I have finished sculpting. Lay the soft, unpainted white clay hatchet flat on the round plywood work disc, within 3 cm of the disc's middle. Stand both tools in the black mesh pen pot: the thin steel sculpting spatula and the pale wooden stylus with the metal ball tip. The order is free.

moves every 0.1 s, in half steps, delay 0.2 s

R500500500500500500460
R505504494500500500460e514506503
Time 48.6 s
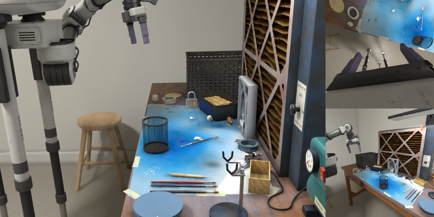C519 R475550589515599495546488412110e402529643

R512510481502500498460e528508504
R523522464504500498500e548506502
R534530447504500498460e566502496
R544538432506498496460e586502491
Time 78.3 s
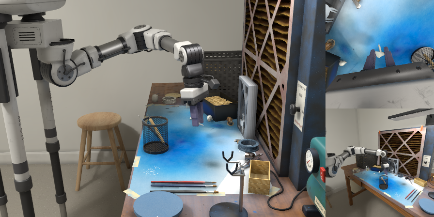C519 R525609528509599495450500413025e476546610

R484480594500460500500
R486482594500460502500
R486482596500460502500
R486482596500460502500
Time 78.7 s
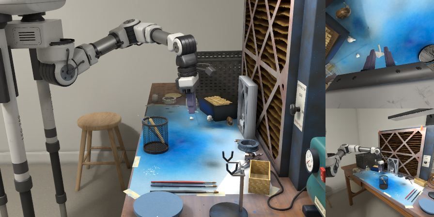C519 R522605547511599497476500403025e464541623

R484482594500460500500
R484482594500460500500
R486482594502460500500e441496533
R486480594502460500500e449522536
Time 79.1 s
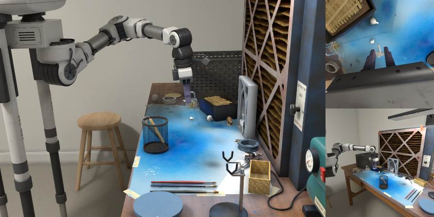C519 R519601566511599500505500400025e451538632

R486482594500460500500e449524535
R486482596500460500500e444506527
R484482596500460502500e445492519
R484480594500460502500
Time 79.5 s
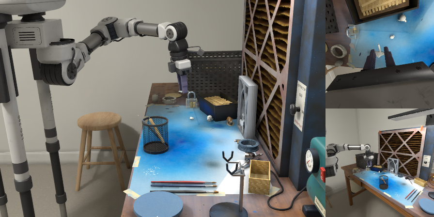C519 R516597586510599503533500406025e439540640

R486480594500460500500
R484482594502460500500
R484482594502460500500
R484482594500460500500
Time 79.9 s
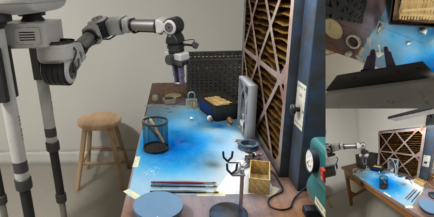C519 R513593605508599506558500419025e428538643

R486480594500460500500
R486480594500460500500
R484482594500460500500
R484484592500460500500
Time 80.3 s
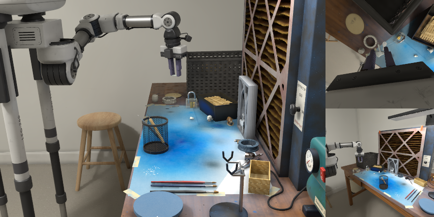C519 R510589625506599508579500439025e419536645

R484494592502460500500
R485510588502462500500
R488538573500466500500
R491566555500474500500
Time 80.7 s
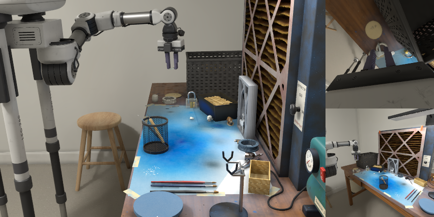C519 R507586644504599509593500464025e414535645

R497584532500482500500
R497590514500490500500
R500590502502494500500e503548514
R500586500502496500500e503546512
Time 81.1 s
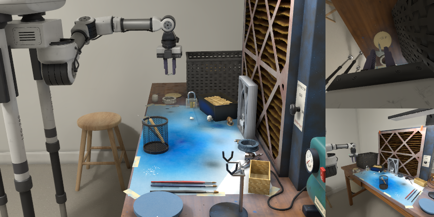C519 R504598656502600510598500483025e413540647

R502568498
R500546500
R500522498
R500508500
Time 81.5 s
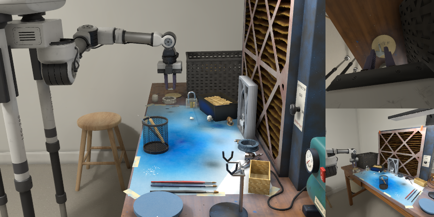C519 R504615656501599511599501486025e414549649

R500500500500498500500
hold
hold
R500500500
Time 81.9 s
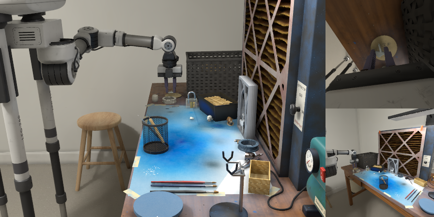C519 R505618656501599511599500486025e414550650

R500504500
R500510500
R500512500
R500512500
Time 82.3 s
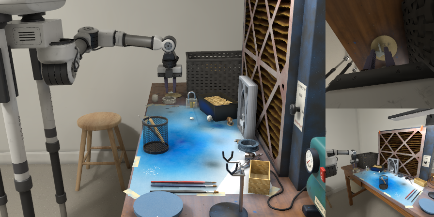C519 R504619656501599511599500487025e414550650

R500512500
R500512500
R500512500
R500510500500500500512
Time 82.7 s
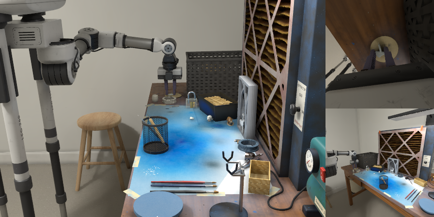C519 R504621656501599511599501487025e414551650

R500500500
hold
hold
hold
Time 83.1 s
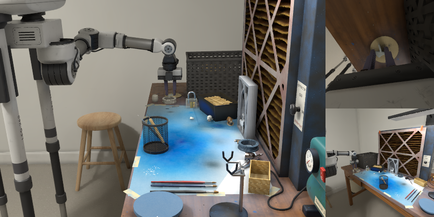C519 R504621656501599511599501487033e414552650

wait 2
R500484500
R500464498502500498513
R496438494507500491500
R489422491513500487500
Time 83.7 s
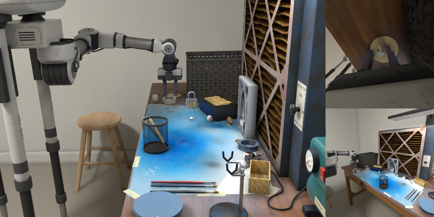C519 R504620656501599511599500487037e414550650

R485414487518500480500
R483420483520502476500
R485438485518502480500
R489458491513500487500
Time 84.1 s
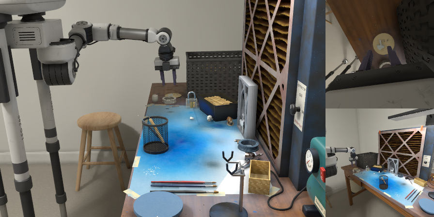C519 R503606654510598519599493486049e407543648

R496478496
R500492498502500498500
R500500500
hold
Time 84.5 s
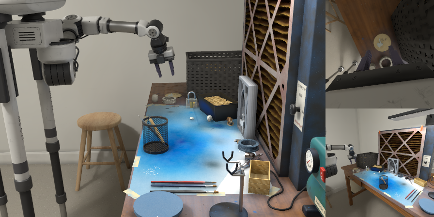C519 R500596652520594528597484485050e399537646

hold
hold
hold
hold
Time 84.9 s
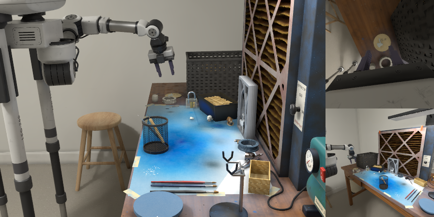C519 R500596652520594528597483485050e399537646

hold
hold
hold
hold
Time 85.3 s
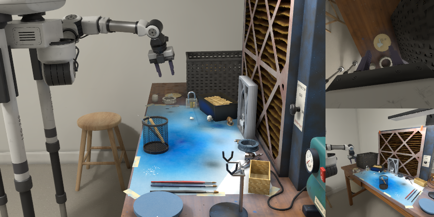C519 R500596652520594528597484485050e399537646

done
